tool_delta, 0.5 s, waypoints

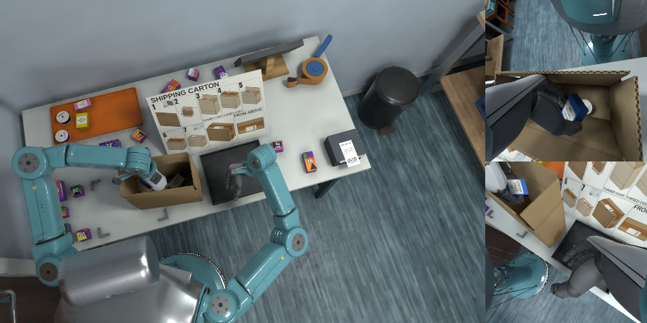R -47 1243 278, -22 69 -69, -37 59 72, 53, tips 15 13 124, 21 81 125, 4 81 125. L -333 1249 325, -40 85 33, -71 -52 48, 41, tips 16 -14 124, 21 -70 126, 4 -70 125. Base. Camera 2226, -1 96 30, 100 1 0

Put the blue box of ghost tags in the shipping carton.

R500500499t500500500i500500500m500500500 L498456583500500500485t501486499i500509498m500506498 B500500500
